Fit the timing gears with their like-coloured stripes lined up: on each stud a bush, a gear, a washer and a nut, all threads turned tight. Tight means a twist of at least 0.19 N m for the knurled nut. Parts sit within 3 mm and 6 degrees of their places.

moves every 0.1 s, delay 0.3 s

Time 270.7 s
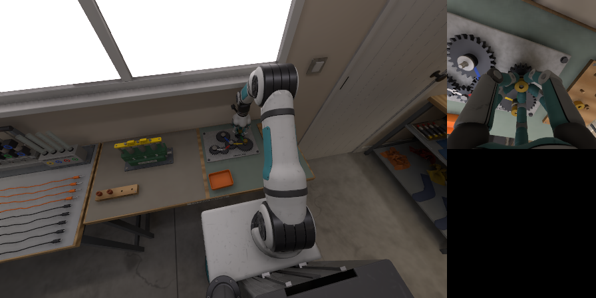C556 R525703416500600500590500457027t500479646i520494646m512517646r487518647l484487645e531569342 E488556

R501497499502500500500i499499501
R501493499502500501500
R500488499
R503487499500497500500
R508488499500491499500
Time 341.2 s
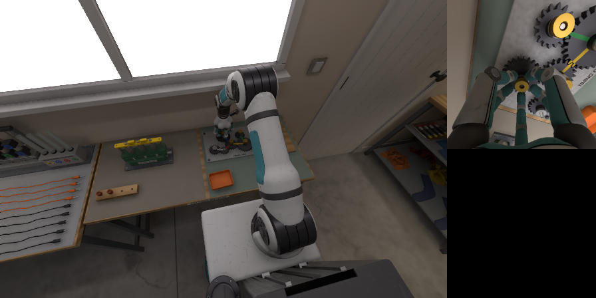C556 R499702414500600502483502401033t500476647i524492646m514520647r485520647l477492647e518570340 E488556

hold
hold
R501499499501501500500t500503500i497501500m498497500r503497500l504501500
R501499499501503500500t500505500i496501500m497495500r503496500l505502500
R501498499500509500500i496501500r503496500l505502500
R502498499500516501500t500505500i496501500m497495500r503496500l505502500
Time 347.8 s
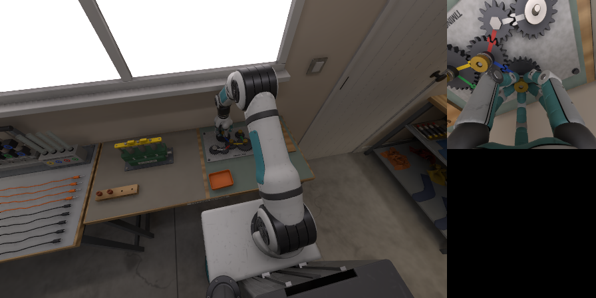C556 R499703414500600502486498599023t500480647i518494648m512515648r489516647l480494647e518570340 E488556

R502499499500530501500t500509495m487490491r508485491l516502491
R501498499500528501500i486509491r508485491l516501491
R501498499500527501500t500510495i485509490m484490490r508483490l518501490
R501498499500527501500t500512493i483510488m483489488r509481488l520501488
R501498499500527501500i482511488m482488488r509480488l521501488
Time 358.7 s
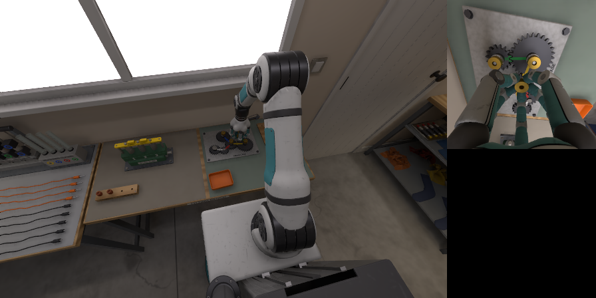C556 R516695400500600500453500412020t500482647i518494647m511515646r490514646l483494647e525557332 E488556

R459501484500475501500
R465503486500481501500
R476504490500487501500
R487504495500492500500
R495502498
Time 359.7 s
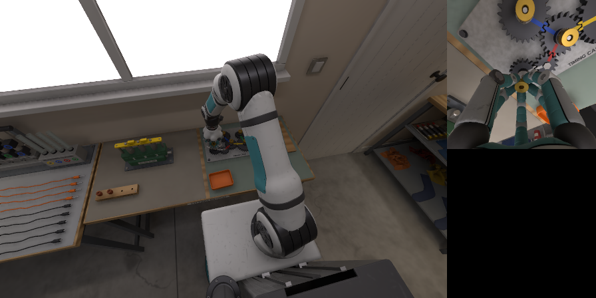C556 R485698389500600500515500401020t500482647i518494647m511515646r490514646l483494647e512557328 E488556

R502499499
R503500500
hold
hold
R501498499
hold
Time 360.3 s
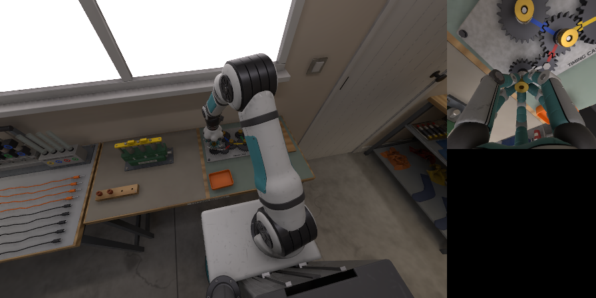C556 R486698389500600500515500401020t500482647i518494647m511514646r490514646l483495647e512557328 E488556

R501500498
R501502498
R501504498
R502504499
R502504499
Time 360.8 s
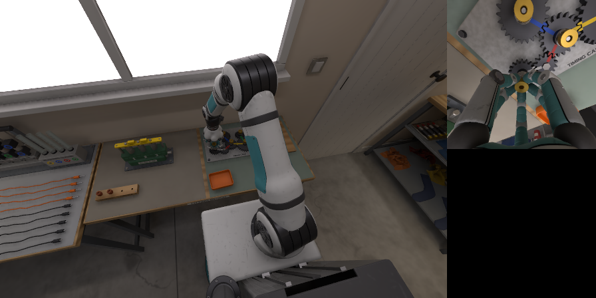C556 R486698389500600500515500401020t500482647i518494647m511514646r490514646l483495647e512557328 E488556

R501503500
R500504499
R500504499
R501503499
Rt500514492r509485490l517505490
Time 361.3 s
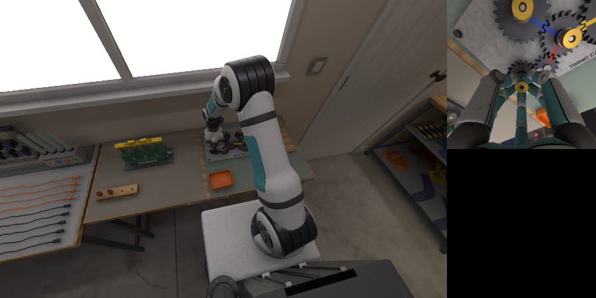C556 R486701389500600500515500401020t500482647i518494646m511514646r490514646l484495647e511559330 E488556

hold
hold
R500500499500508500500
R501500500500517500500
R501500500500528500500
R501500499500538500500
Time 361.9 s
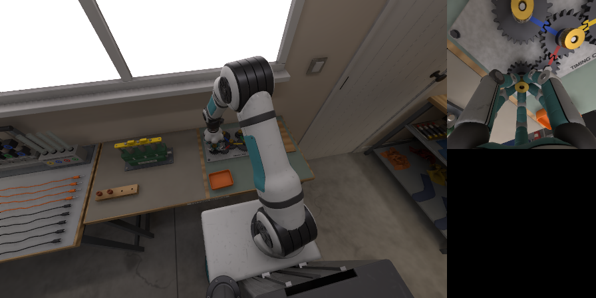C556 R486702389500600500513500401020t500482646i518494646m512514646r490514646l484495646e511560330 E488556

R501500499500545501500t501513493i482507489l517503490
R501500499500549501500
R500500499500550500500
R500500499500551500500
R501500499500551500500
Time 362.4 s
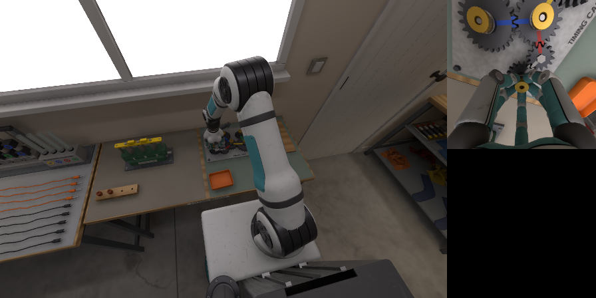C556 R486702389500600500449500414020t500482646i518494646m512514646r490514646l484495646e511560330 E488556

R501500499500551501500
R500500499500551501500
R500500499500551500500m490486491r509485491
R500500499499550500500
R500500499500550501500
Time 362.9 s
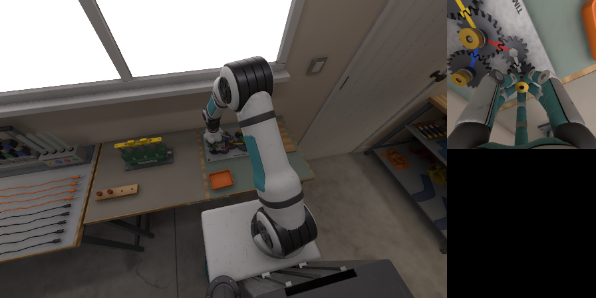C556 R486702389500600500401500484020t500482646i518494646m512514646r490514646l484494646e511560330 E488556

R500500499500551501500
R500500499500551501500
R500500499500551500500t501514492r510486490l518505489
R500500499500551500500
R500500499500551501500
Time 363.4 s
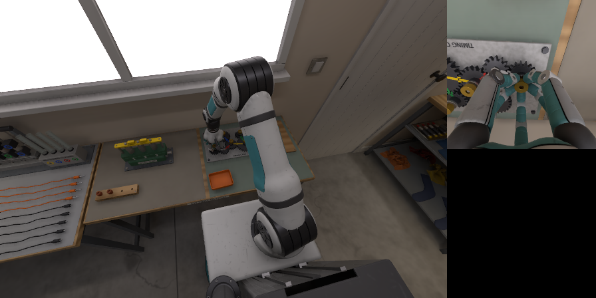C556 R486702389500600500438500579020t500482646i518494646m511514646r489514647l483494647e511560330 E488556

R500500499500551501500
R500500499500551500500
R500500499500551500500
R500500499500551500500
R500500500500551501500
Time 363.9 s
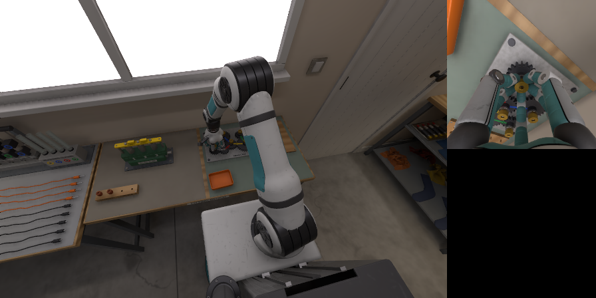C556 R486702389500600500531500595020t500482646i518495646m511515646r489514647l483494646e511560330 E488556

R500500500501550501500
R500500500501550500500
R500500500500551500500
R500500500500551501500
R500500500500551501500
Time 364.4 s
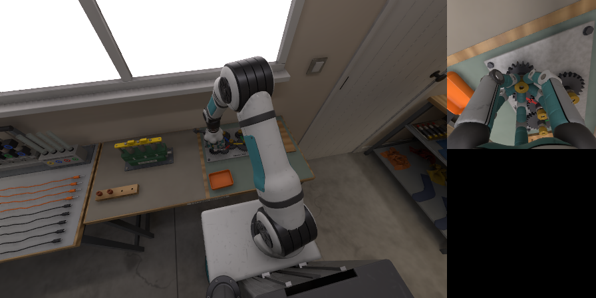C556 R486702389500600500596500528020t500482646i518495646m511515646r489514647l483495646e511560330 E488556

R500500499500550500500
R500500499500544500500t501513493i482505489m491484490r510484489l517505490
R500500499500536500500
R500500499500521500500
hold
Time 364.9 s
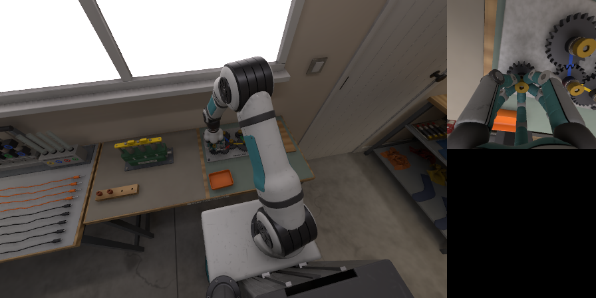C556 R486702389500600500578500438020t500482646i518495646m511515646r490515646l484495646e511560330 E488556

R501500500501501501500
hold
hold
R501499499500500500500
hold
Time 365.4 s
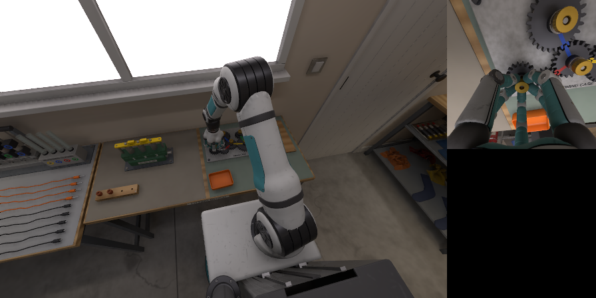C556 R486702389500600500559500419020t500482646i518494646m512514646r490515646l483495646e511560330 E488556

hold
hold
R501499500500501500500t501511494i485506492m491487492r508487492l515503493
R500500500t500505498i493503497m496494497r503494497l506501497
R500500500500494500500t500499500i500499500m501500500r501500500l500500499
R501500500500484500500i500499500r499500500l499500500
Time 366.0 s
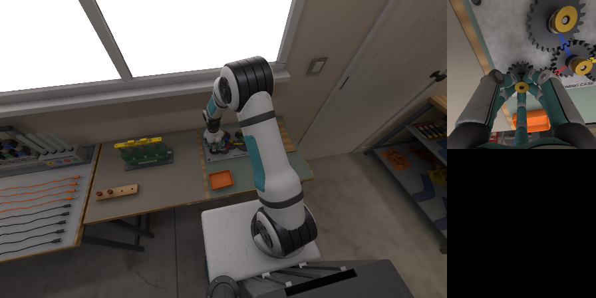C556 R486702389500600500558500419020t500482646i518494646m512514646r490515646l483495646e511560330 E488556

R501500499500469501500t500499500i500499500m501500500r500500499
R501500499500455501500i501500499m501500499r500501499l499500499
R501499500500450500500t500498499i502499499m501501499r500502499l498500499
R501499500500449500500t500496499i504499499m502503499r498504499l496499499
R501499500500448500500i503499500
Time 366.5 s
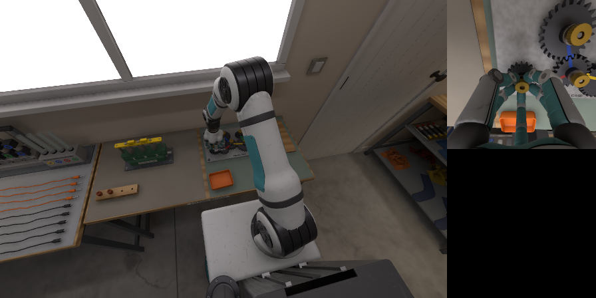C556 R486703389500600500588500452024t500480647i520493647m513517647r488516647l482494646e511560330 E488556

R501499499501448500500t500498500i501499500m501502500r499502500
R501499499500448500500t500499501i500500501r499501501l498499501
R501499499500449500500
R501499499500449500500t500499501i501500501
R501499499500448500500i501500500
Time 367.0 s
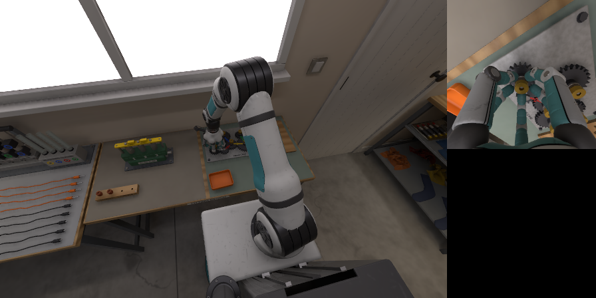C556 R486703389500600500588500547032t500477646i522492646m515519646r486520646l478493646e511560330 E488556

R501499499500448500500
R501499500500449500500
R501499500500449500500
R501499499500448500500
R501499499500448500500
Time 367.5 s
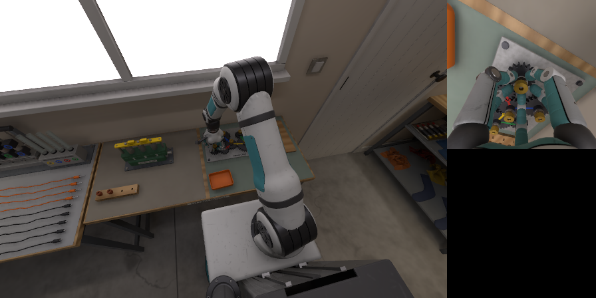C556 R486703389500600500509500600032t500476647i523492647m515519646r486520647l477493646e511560330 E488556

R501499499500449500500
R502499499500449500500
R502499499500448500500
R501499499500448500500
R501499499500449500500
